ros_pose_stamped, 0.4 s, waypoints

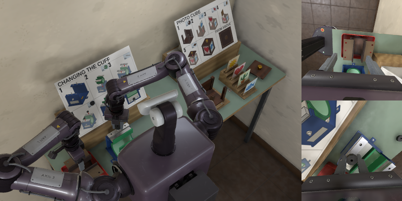R 488 -77 158, 0 0 -100, -69 -73 0, 28. L 376 198 262, 0 0 -100, 100 5 0, 80. Base. Camera -400 411 1572, 50 -39 -77, -59 -80 2
right_pose: {position: {x: 0.4876, y: -0.0775, z: 0.1575}, orientation: {x: -0.929, y: 0.370, z: -0.002, w: 0.001}}
right_gripper: {position: 0.0277}
left_pose: {position: {x: 0.3758, y: 0.1979, z: 0.2623}, orientation: {x: 0.691, y: 0.723, z: 0.000, w: 0.001}}
left_gripper: {position: 0.0800}
base: {forward: 0.0000, left: 0.0000, turn_left: 0.000}

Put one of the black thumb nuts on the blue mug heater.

right_pose: {position: {x: 0.4881, y: -0.0774, z: 0.1565}, orientation: {x: -0.928, y: 0.373, z: -0.002, w: 0.001}}
right_gripper: {position: 0.0199}
left_pose: {position: {x: 0.3775, y: 0.1984, z: 0.2612}, orientation: {x: 0.689, y: 0.724, z: 0.001, w: 0.000}}
base: {forward: -0.0005, left: 0.0002, turn_left: 0.000}
